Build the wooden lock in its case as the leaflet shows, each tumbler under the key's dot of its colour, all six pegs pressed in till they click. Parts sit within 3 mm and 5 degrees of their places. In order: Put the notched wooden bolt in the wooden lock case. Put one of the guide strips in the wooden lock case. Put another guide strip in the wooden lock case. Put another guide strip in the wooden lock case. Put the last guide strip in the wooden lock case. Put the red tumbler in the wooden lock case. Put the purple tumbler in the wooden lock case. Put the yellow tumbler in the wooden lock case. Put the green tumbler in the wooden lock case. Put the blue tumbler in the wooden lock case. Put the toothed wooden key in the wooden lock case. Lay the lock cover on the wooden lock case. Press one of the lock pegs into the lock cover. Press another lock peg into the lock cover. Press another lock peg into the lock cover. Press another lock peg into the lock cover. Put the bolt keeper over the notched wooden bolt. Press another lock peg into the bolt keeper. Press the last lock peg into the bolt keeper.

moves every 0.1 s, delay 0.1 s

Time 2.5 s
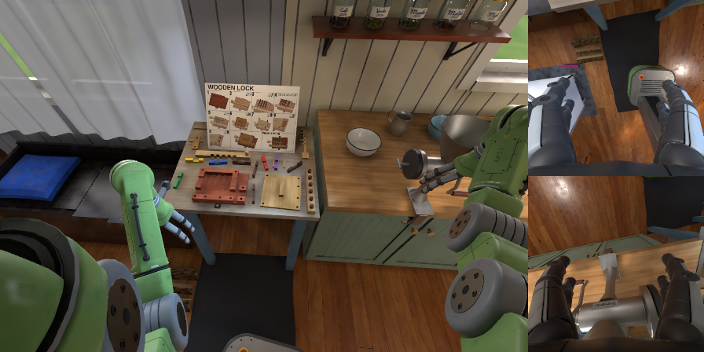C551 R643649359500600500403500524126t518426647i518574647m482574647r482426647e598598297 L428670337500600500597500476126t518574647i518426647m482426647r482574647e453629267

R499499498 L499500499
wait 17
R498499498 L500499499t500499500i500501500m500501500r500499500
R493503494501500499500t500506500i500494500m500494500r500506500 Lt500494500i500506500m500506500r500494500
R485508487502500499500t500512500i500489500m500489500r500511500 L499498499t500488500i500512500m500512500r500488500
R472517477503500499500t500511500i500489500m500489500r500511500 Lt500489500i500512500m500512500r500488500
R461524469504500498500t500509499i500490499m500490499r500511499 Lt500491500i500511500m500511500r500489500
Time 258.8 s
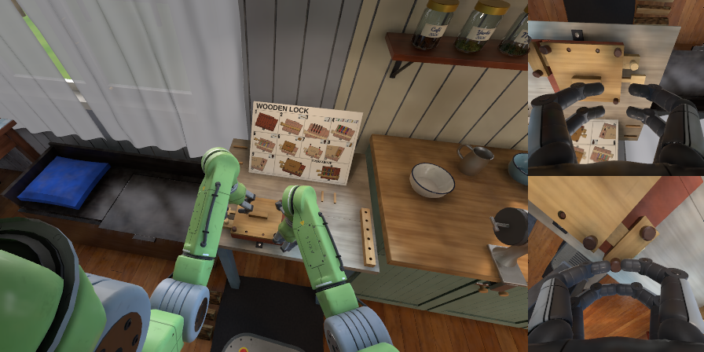C551 R525694339500600501582500557010t517487630i518513630m482506627r482495628e546635264 L479671360504598517401501516030t518523630i518477630m482477631r482523631e462632277

R501513498
R501510498
hold
hold
R501505498
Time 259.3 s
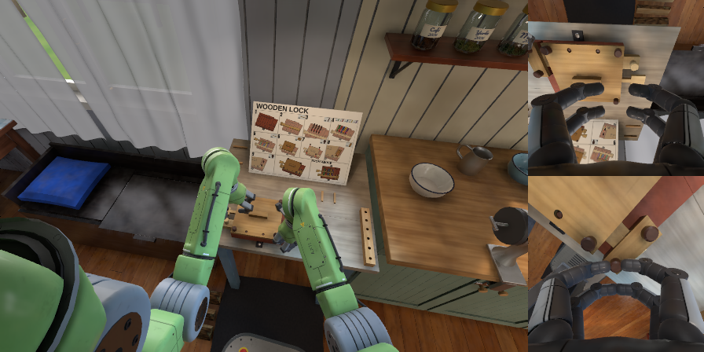C551 R525696340499600502582500558011t517487629i518513630m482506627r482495628e546636265 L479671360504598517401501516030t518523630i518477630m482477631r482523631e462632278

R501501498
R501499498
R501497498
hold
hold
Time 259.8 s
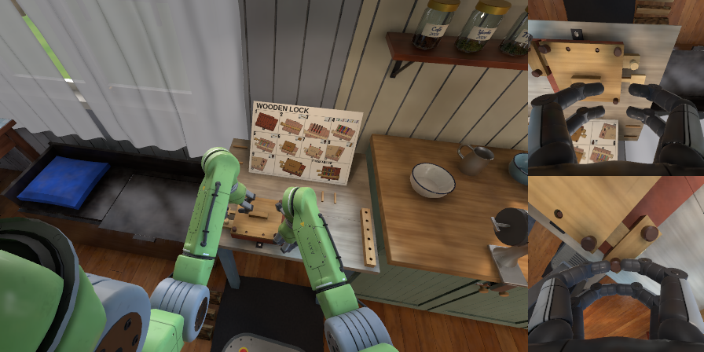C551 R525696338500600500582500558010t517487631i518513631m482506627r482495628e546635263 L479672359504599517401501516030t518523630i518477630m482477631r482523631e462632276

hold
hold
hold
Rt501511494i500483490m500488493r500511493
Rt500501500i500499500m500499500r500501500
Rt500499500i500501500m500501500r500499500
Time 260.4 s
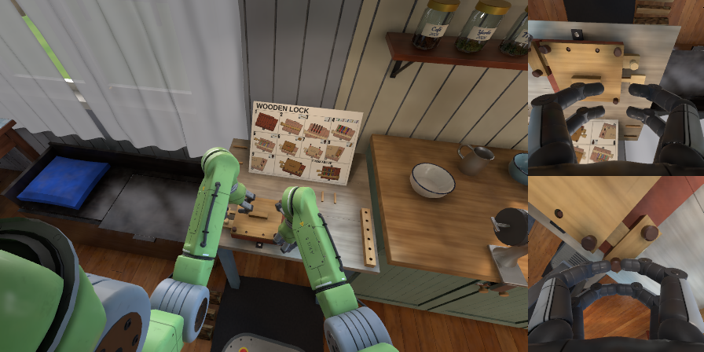C551 R525696338500600500582500558010t517487631i518513631m482505628r482495628e546635263 L479671359504598517401501516030t518523630i518477630m482477631r482523631e461632276

Rt500498500i500502500m500502500r500499500
Rt500498499i500502499m500502499r500498499
Rt500497499i500502499m500502499r500498499
R500499499t500493500i500506499m500509501r500490501
Rt501495500i500504500m500510502r500489502
Rt501498500m500509503
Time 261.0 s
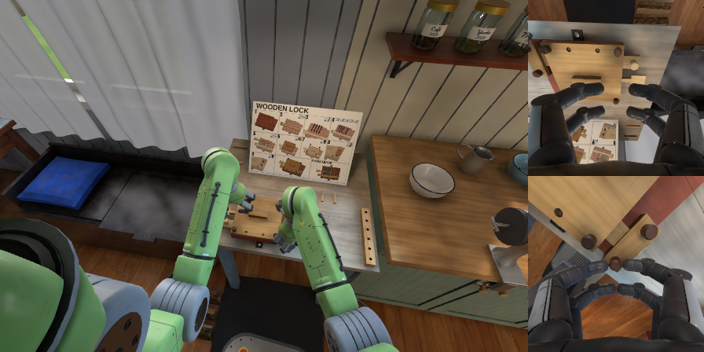C551 R525695338500600500582500557019t517482631i518517631m482510628r482490628e545635263 L479672359504598517401501516030t518523630i518477630m482477631r482523631e461632276

hold
Rr500498501
Rt500501500
R500495499r500499501
R500487499m500501500
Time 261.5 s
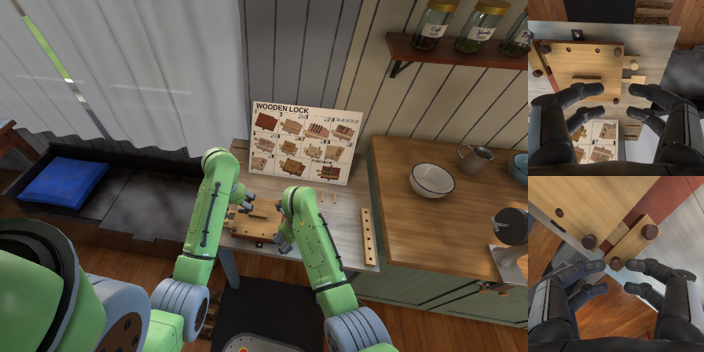C551 R525695338500600500582500557024t518480631i518520631m482519630r482481630e545635264 L479672359504598517401501516030t518523630i518477630m482477631r482523631e461632276

R507477498500503500500i500500499
R518467496500508500500
R533469493500514500500
R549480490500522500500
R560488488499527500500
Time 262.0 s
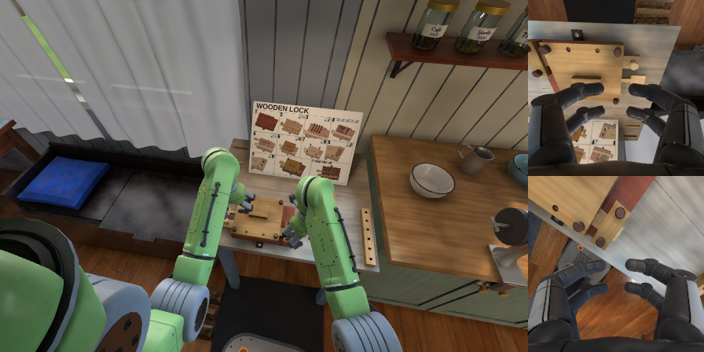C551 R536682336500600501590500544023t518481631i518520630m482519630r482481631e548633261 L479672359504598517401501517030t518523630i518477630m482477631r482523631e462632276

R563491488499528500500
R563492488499528499500
R563491488499528499500
R562491488500528499500
R562491487502528499500
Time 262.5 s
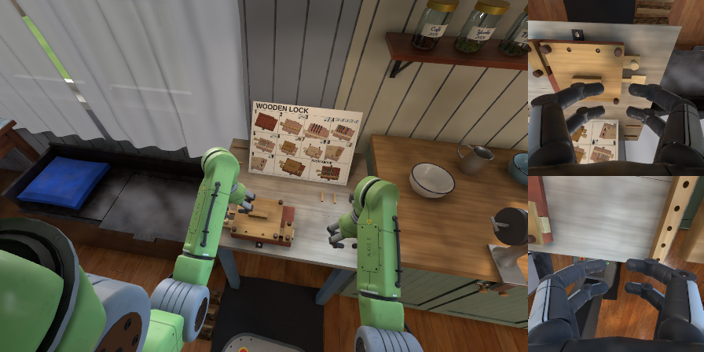C551 R569677330499600501600501493023t518481631i518520630m482519630r482481631e556633256 L478672359504598517401501517030t518523630i518477630m482477631r482523631e461632276

R562492487504528498500
R561492487506528497500
R555492488507525497500
R546493489507521496500
R534495492506516496500
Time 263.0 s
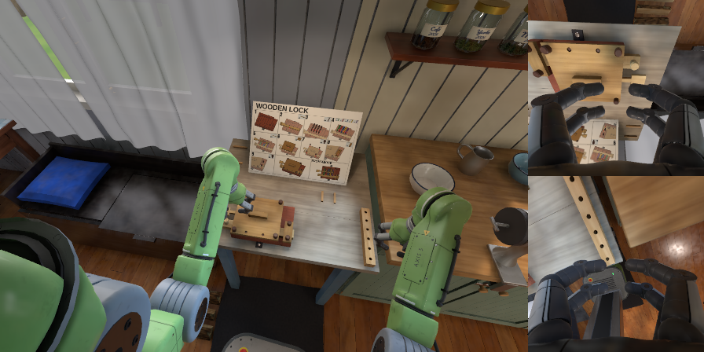C551 R602672324505599511583502444023t518481631i518520630m482519630r482481631e564634253 L478671359504598517401501517030t518523630i518477630m482477631r482523631e461632276

R522497495504510497500
R512498497502506498500
hold
R500499499
hold
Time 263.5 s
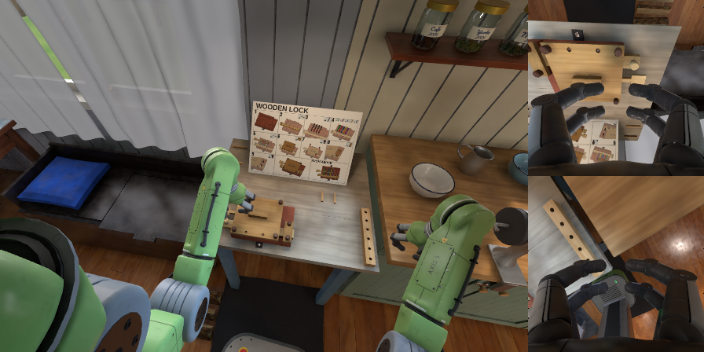C551 R609672323509599514577503436023t518481631i518520630m482519630r482481631e565635252 L478671359504598517401501516030t518523630i518477630m482477631r482523631e461632276

hold
hold
hold
R498500499
hold
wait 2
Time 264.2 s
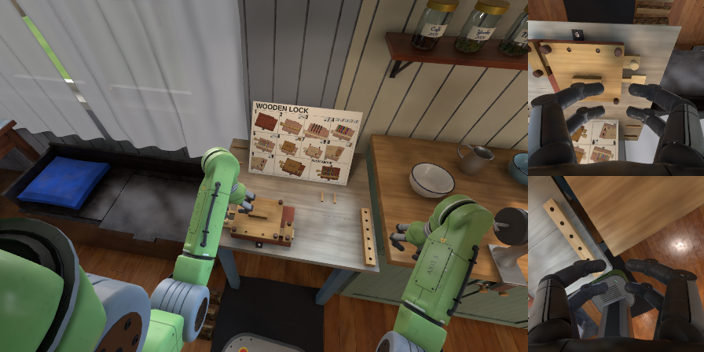C551 R609672323509599514577502436023t518481631i518520630m482519630r482481631e564635252 L478671359504598517401501516030t518523630i518477630m482477631r482523631e461632276

hold
hold
hold
hold
hold
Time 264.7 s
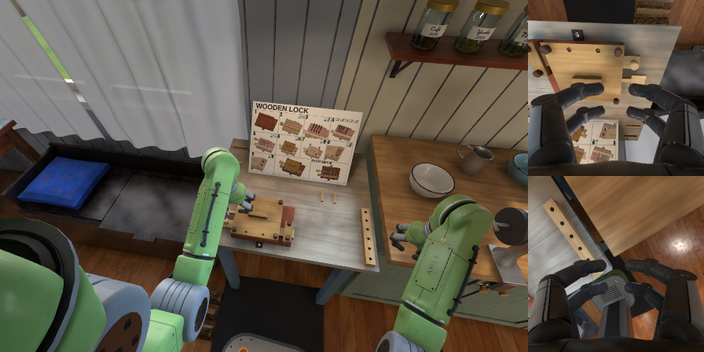C551 R609672323509599514577502436023t518481631i518520630m482519630r482481631e564635252 L478671359504598517401501516030t518523630i518477630m482477631r482523631e461632276

hold
hold
hold
hold
hold
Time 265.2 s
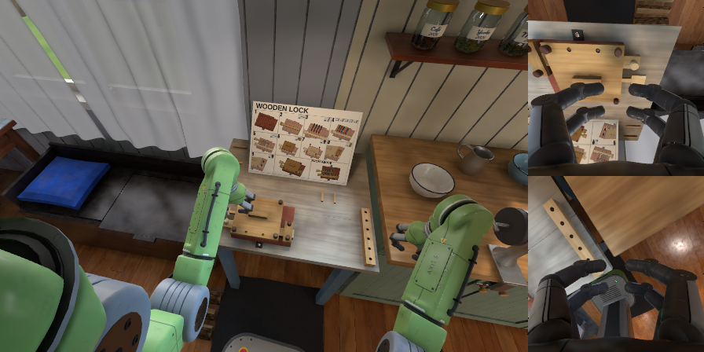C551 R609672323509599514577502436023t518481631i518520630m482519630r482481631e564635252 L478671359504598517401501516030t518523630i518477630m482477631r482523631e461632276

done
